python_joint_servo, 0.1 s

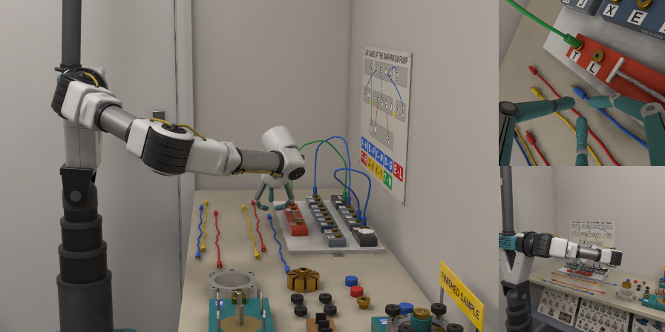R joints 74 53 -85 89 -63 57 -68, 565 -71 60, 1 67 -74, -1 -74 -67, 21, tips 0 -17 199, 15 8 200, -15 9 199. Torso joints 310. Base. Camera 351 -1933 583, 8 97 -21, 100 -8 0
arm.servo_j([1.291, 0.921, -1.483, 1.548, -1.095, 0.993, -1.187])
arm.gripper.move(0.021)
arm.move_thumb(0.000, -0.017, 0.199)
arm.move_index(0.015, 0.008, 0.200)
arm.move_middle(-0.015, 0.009, 0.199)
torso.move(0.310)
base.move(0.000, 0.000, 0.000)

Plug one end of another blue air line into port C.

arm.servo_j([1.307, 0.907, -1.508, 1.577, -1.152, 0.949, -1.087])
arm.gripper.move(0.022)
arm.move_thumb(0.000, -0.017, 0.200)
